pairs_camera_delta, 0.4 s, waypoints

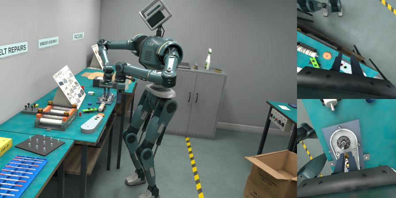R -325 -22 1961, -12 95 30, -99 -12 0, 13. L -185 9 1574, -12 95 30, 25 32 -91, 27. Base. Camera 644, 12 -95 -30

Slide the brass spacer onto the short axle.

R: position x=+0 y=-1 z=+0 grip=+15 | L: position x=+0 y=+0 z=+0 | base forward=+0 left=+0 turn_left=+0.0
